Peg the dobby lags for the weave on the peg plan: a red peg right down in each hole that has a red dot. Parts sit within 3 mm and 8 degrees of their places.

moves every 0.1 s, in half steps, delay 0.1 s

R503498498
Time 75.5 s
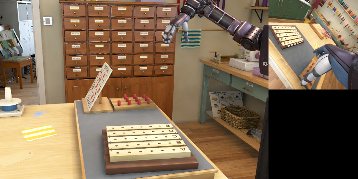C516 R547533550500600500412500452081t513490603i518589604m503590605r489590602l476588586e587494626

hold
Ri501500500r500491501l500498501
R502500499m501500500r500464495l502480506
Ri502500500m502500500r502447472l505455497
Rr502458456l506449473
Rl503469461
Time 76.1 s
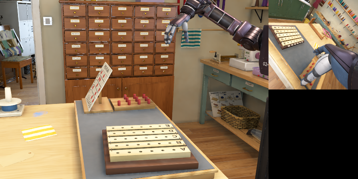C516 R547533550500600500412500452081t513490603i519589604m505590605r490542586l480552589e587494626

Rr501497483l502491469
Rl500500489
Rr500501496l501500496
B502502498
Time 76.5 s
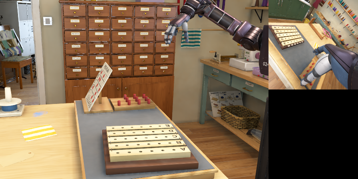C516 R547533550500600500412500452081t513489603i520589604m505590605r492533559l482532552e587494627

Rl500501498 B509506494
Rr500500499 B518513488
B526519483
B534525477
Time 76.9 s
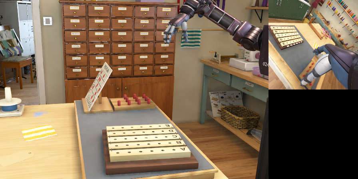C516 R545533549500600499411500455081t513489603i520589604m505590605r492534556l482533550e585494622

B542529472
B548533468
B551536466
B554538464
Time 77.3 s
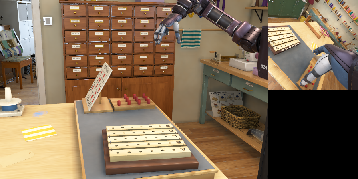C516 R533533540500600500407500462081t513489603i520589604m505590605r492534556l482533550e579494610

B556539462
B557539462
B554538464
B551536466
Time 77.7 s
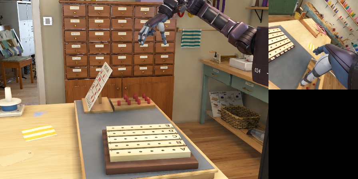C516 R516533531500600500404500473081t513489603i520589604m505590605r492534556l482533550e570494595

B546533469
B541529472
B535524477
B527519482
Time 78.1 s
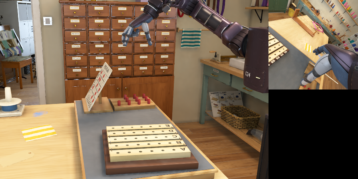C516 R502533525500600500402500482081t513489603i520589604m505590605r492534556l482533550e562494585

B518514487
B509507494
hold
hold
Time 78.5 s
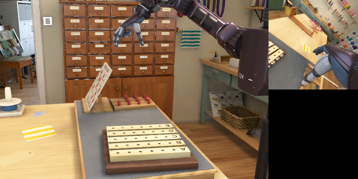C516 R497533523500600500401500485081t513489603i520589604m505590605r492534556l482533550e560494583

hold
hold
hold
hold
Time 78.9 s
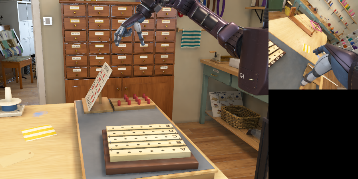C516 R497533523500600500401500485081t513489603i520589604m505590605r492534556l482533550e560494582

hold
R501500502t500501500i500499500m500499500
R492504513t500512501i500485501m500488500
R481510529500502500500t500512501
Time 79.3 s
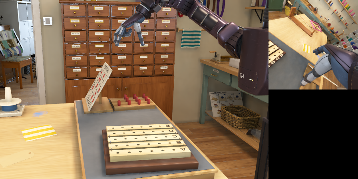C516 R497533524500600500401500484081t513491604i520587605m505589605r492534556l482533550e560495583

R464518558500510500500t500514501i500488500m500488500
R450524584500520500500t500513500i500489500m500488500
R438530601500526500500t500512500i500488500m500488500
R433532609501528502500t500512500i500488500m500488500e498526516
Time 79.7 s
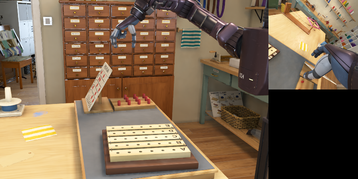C516 R487538539501600499400501496045t513510605i520566605m505569605r492534556l482533550e560500587

R430534611501528502500t500506500i500495500
R430532611501528502500i500497500m500495500
R431534610501528502500t500503500m500496500
R431534613503528501500t500504499i500496499m500497499
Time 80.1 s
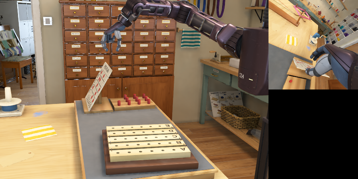C516 R474544559500600499401501512032t513516605i520560605m505561605r492534556l482533550e557506587

R434532606503524501500t501517496i499490498m500491497r500500498l500500498
R440528595501520502500t500505499i500497499m500497499r500500499l501500500
R454520571t500497501i500503501m500502501r500500501
R470512546r500500501l500500501
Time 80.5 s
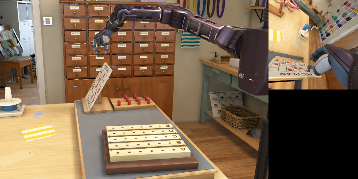C516 R461551580501600499404501528016t513526603i519554604m505555604r492534555l482533549e550512582

R486504522
hold
hold
R503496498
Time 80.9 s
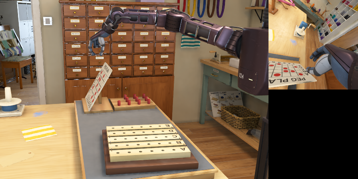C516 R458552585500600500404500528026t513520605i520559605m505559605r492534556l482533550e548513581

hold
R513498494
R530498487
R559502477500496500500
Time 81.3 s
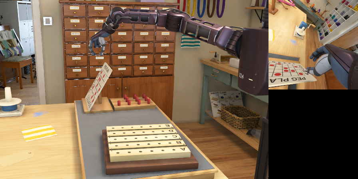C516 R460552584500600500404500528027t513520605i520559605m505559605r492534556l482533550e550512583

R593506467500488500500
R618516458500482500500
R631528452500480500500
R631546452499480498500
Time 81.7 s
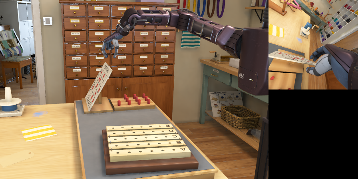C516 R481555577499600500402499519027t513520605i520559605m505559605r492534556l482533550e567514599

R625564453499478498500
R609588459499478498500
R589608465501478497500
R566620473501480497500
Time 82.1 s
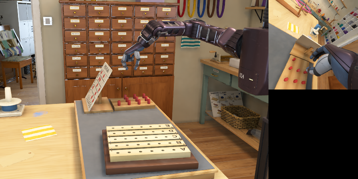C516 R503572569499600500400499504027t513520605i520559605m505559605r492534556l482533550e581527609

R543624481499482498500
R527610490499486498500
R513582494
R505548497
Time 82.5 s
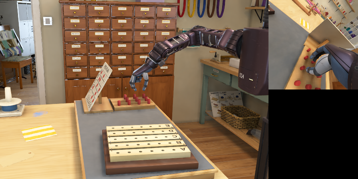C516 R509593567500600500400500495027t513520605i520559605m505559605r492534556l482533550e583532610

hold
R502504499
hold
hold
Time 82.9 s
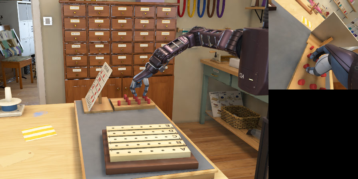C516 R509596567500600500400500495027t513520605i520559605m505559605r492534556l482533550e582533610

hold
hold
R501498497
R499498496
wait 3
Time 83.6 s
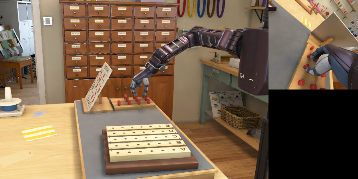C516 R509596566500600500400500495027t513520605i520559605m505559605r492534556l482533550e582532610

R499504503
R498510504t500502500i500499500
R498522504t500507499i500497499m500498499r500500499l500500499
R498532501t500506500i500495500m500495500r500499500l501500500
R500536500i500495500r500500501
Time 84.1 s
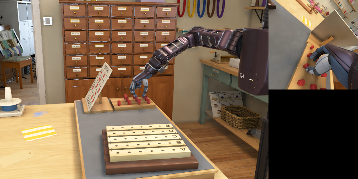C516 R509599567500600500400500495021t513524604i520557605m505558605r492534555l482533550e581533609

R500532500t500503500i500496500m500496500r500500501
R501522497t500504500i500495500m500495500
R501512497i500495500
R501504497t500504500i500495500m500496500
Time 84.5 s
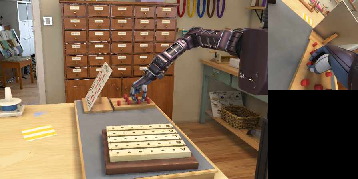C516 R508605568500600500400500495011t513528604i520551605m505552605r492534556l483533550e579533609

Rt500499500i500495500m500495500
Rt500501500i500499500m500499500
Rt500506498i500498499m500499499r500500499
Rt501512496i499497498m500498498r500500497l500500498
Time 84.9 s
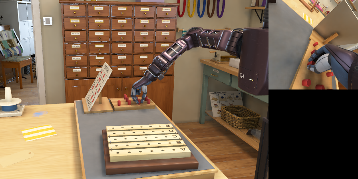C516 R508605568500600500400500495009t513527605i520548606m505549605r492534556l483533550e579533608

R502490499t501514496i499495498m500496498
R501474497t501511496m500494497l500500498
R500450486500496500500r500500498l500500498
R500430464500490500500i499494498r500500498
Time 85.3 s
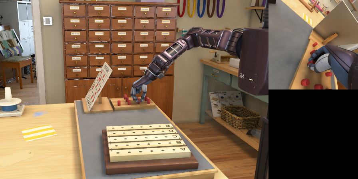C516 R508602567500600500400500495006t513531604i520548605m505550605r492534553l482533548e581533609

R500426431500482500500r500500498l500500498
R499444397500476500500e453486480
R498468374500474500500r500500498l500501498
R497486365500474500500
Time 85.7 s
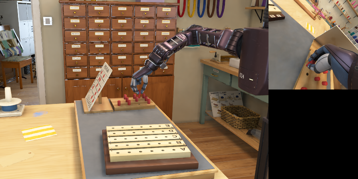C516 R508589552500600500402500482006t513530604i520547605m506550605r492533551l482533546e573530605

R498492362500472500500r500500498l500501498
R500498363500472500500
R500498363500472500500
R500500366500474500500r500501499l500501499e419486417
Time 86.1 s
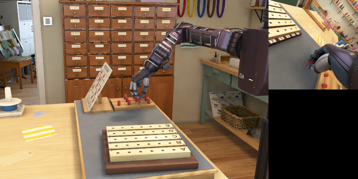C516 R508588525500600501407500463006t513530604i520547605m506550605r492533549l482534544e554526592

R499500364500472500500e423486405
R499500361498472501500e430492398
R499500364498474501500e441498400
R500498366498474501500t501510497r499501499e449498394
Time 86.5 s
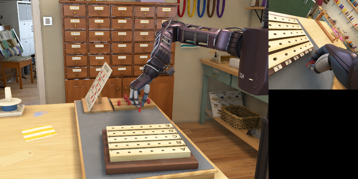C516 R507588495500600501417500445006t513530604i520547605m506550605r492534548l482535543e540524571

R500498366500472500500e458498393
R500498366500472500500e466498388
R500500363498472501500
R500502366498474501500
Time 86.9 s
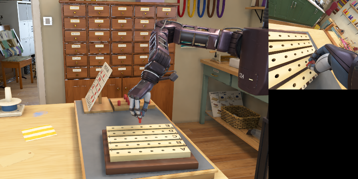C516 R507588471500600501427501431006t513530604i520547605m506550605r491535547l482535543e532524548

R501506372498478501500
R500510380
R501514403498496501500
R500520435
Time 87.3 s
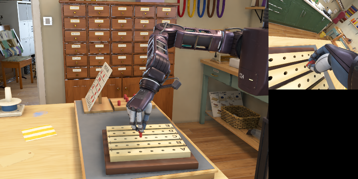C516 R507590444500600500437501423006t513530604i520547605m506550605r491535547l482535543e532528526

R500520467
hold
hold
hold
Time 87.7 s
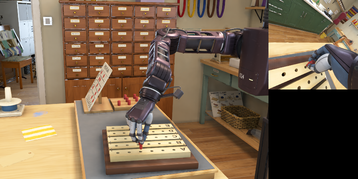C516 R507593439500600500437500423006t513530604i520547605m506550605r491535547l482535543e532530522

hold
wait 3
R506500501
hold
hold
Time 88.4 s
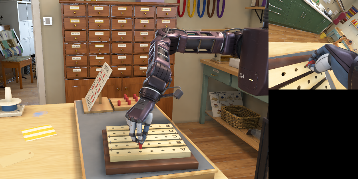C516 R507593440500600500437500423006t513530604i520547605m506550605r491535547l482535543e532530522

R502498499
hold
R502500499
R500506500
R499512503
R501516502
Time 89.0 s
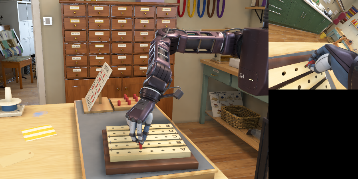C516 R507594440500600500437500423006t513530604i520547605m506550605r491535547l482535543e532531522

R502516499
R502516499
R502514499
hold
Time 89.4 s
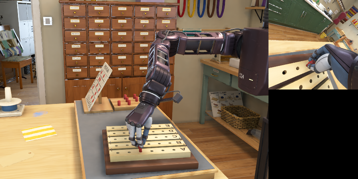C516 R506597440500600500437500423006t513530604i520547605m506550605r491535547l482535543e532533522

hold
hold
R502502499t501505498i499498499m500497499
R502496499t499500500i500501500m500500501
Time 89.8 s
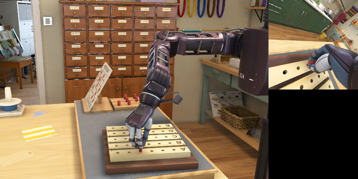C516 R506597440500600500437500423006t513530604i520547605m505550604r491535547l482535543e532533522

R502488499t500498500i500502500m500502500
R502480499t500497500i500503500m500503500
R502472499
R502472499
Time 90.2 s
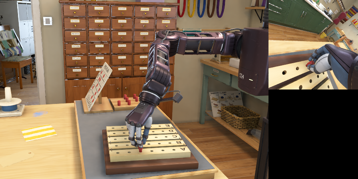C516 R506595440500600500437500423011t513527604i520550605m506552605r491535547l482535543e532531522

R501482497i500503500m500499500r500500501l500500501
Rt500499500m499500500r500499503l500498502
Rm500501500r501498504l501498505
Rt499504500i500496500m500496500r500499507l501498506
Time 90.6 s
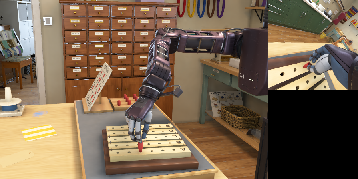C516 R506592440500600500437500423014t513526604i520552605m505553605r491534549l481534544e532530522

Rt499504500
R503498501
Rt500503500i500496500m500495500l500500501
Rt500503500i500496500
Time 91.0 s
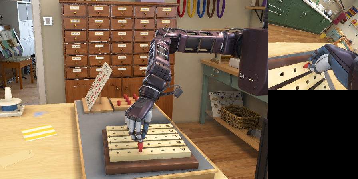C516 R506592440500600500437500423006t512530604i520548605m505549605r491533555l482533550e532530522

Rt500503500i500495500m500495500
Rt500503500i499495500m500496500
Rt500503500
Rt500503500
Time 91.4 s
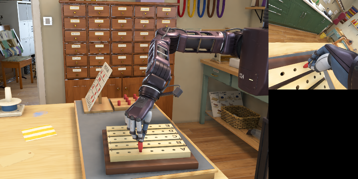C516 R506592440500600500437500423000t513533604i520543606m505543605r491534555l482533550e532530522

R503504498t500501500
R503508498t501505499i499497499m500497499r500500499l500500499
R502516499t501510496i499494498m499494497r500500498l501500498
R503520501t501508497i499496498m499496498r500500497
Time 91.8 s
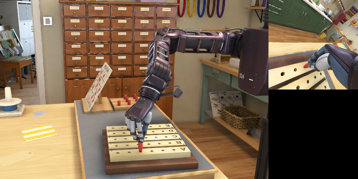C516 R506593439500600500437500423000t513534604i520542605m505541605r491534555l482533550e532531522

R503526501t501507498l501500498
R502528499t501506498i499497499r500500498l500500498
R500526500r500500498l500500498
R502520499r500501498
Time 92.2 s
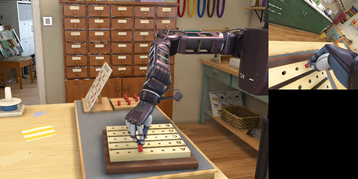C516 R506595440499600500437499423000t512534604i520540605m505540604r491533552l482533547e532532522

R500522500l500501499
hold
hold
R498502501
R497484507
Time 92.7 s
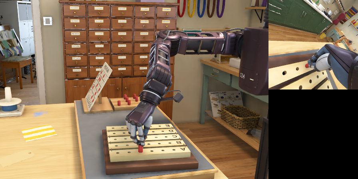C516 R507596440499600500437499423000t512535604i520540605m505540603r492534550l482534546e532532522

R492466539502508499500t501502499i500502500m500502501r500500501l500500501
R489454577500518500500t500493500i501510501m501510501r500499502l501499502
R487462614500526500500t500488501i501515501m501515501r500498503l501499503
R485480630500528500500t500488501i501515501m501513501r500499503
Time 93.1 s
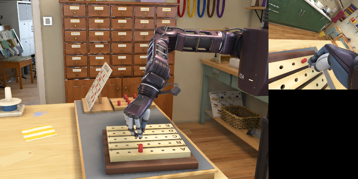C516 R504589450500600500431500428001t512532604i520545606m505546605r492534552l482533547e531526534

R481492638500530500500i500509499m500508500e509480612
R481498638500532500500l500500501
R482498636502532499500r500501501l500500501
R482500636502532499500l500500501
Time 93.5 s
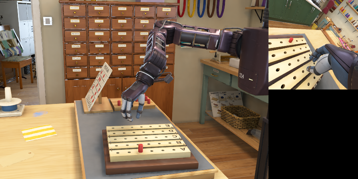C516 R500588481500600500415500447022t512522605i520557605m505557605r492533554l482533549e534524557

R482504636502532499500r500501501
R482510636500532500500
R482516632501530502500
R482524632503530501500e549514581
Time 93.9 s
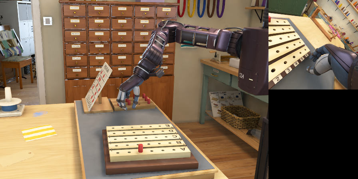C516 R496589505500600499407499464023t512522605i520557605m505557605r492534555l482533550e543526577

R480528633502532499500e549514571
R480528633502532499500e553510566
R479524634500532500500
R477516633500530500500
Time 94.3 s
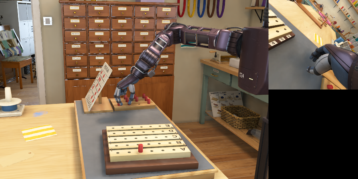C516 R492595532500600500401500485023t512522605i520557605m505557605r492534555l482533550e553529590

R473510626501524502500
R471508613503514501500
R477504585
R485504558e516500513
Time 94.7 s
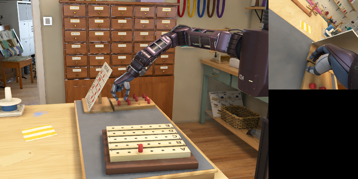C516 R486597557500600500400500499023t512522605i520557605m505557605r492534555l482533550e560531597

R494502528e505494504
Re500494500
hold
hold
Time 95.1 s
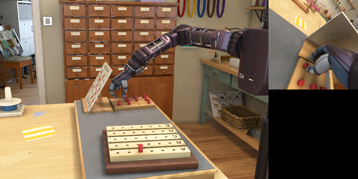C516 R485598563500600500400500499023t512522605i520557605m505557605r492534555l482533550e561530598

hold
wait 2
R501498494
hold
hold
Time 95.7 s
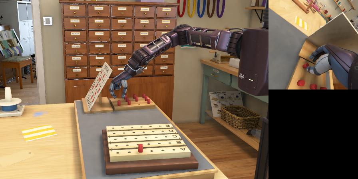C516 R485597562500600500400500499023t512522605i520557605m505557605r492534555l482533550e561530598

hold
R503512498
R506524498t500506500i500496500m500495500
R506532498
R503530498t500506500i500496500m500495500
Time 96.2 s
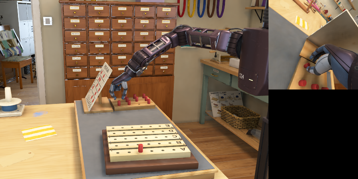C516 R485601562500600500400500499018t512524605i520555605m505555605r492534555l482533550e560531598

R502522496t500506500i500496500m500495500
R501512497t500505500i500496500m500495500
R502504499t500506500i500496500m500495500
Rt500501499i499495500m500500499
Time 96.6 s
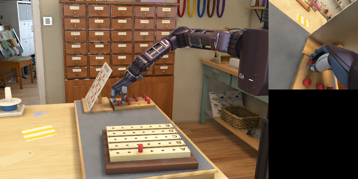C516 R485605562500600501400500499008t512529605i520550605m505550606r492534555l482533550e560533597

Rt500505498i499499500m500498499
Rt501510497i499498499m500495498r500500499l500500499
Rt501512496i499497498m500494498r500500497l500500498
R501490497t501511497l501500498
